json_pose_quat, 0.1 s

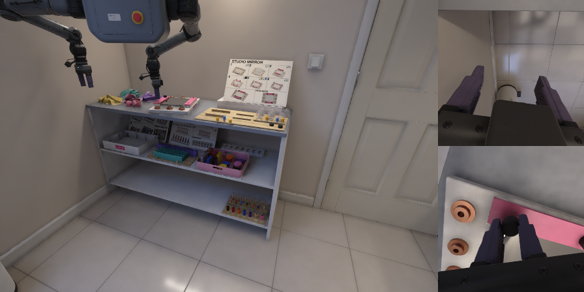R 365 23 902, 0 -1 -100, 94 35 0, 25. L 301 450 991, 0 0 -100, -53 -85 0, 76. Base. Camera -1108 -375 1239, 90 -2 -44, -2 -100 1
{"right": {"position": [0.365, 0.023, 0.902], "rotation": [0.002, 0.570, 0.822, -0.002], "gripper": 0.025}, "left": {"position": [0.301, 0.450, 0.991], "rotation": [0.001, -0.961, 0.277, 0.000], "gripper": 0.076}, "base": [0.000, 0.000, 0.000]}

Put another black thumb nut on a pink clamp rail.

{"right": {"position": [0.366, 0.024, 0.891], "rotation": [0.002, 0.598, 0.801, -0.002], "gripper": 0.000}}
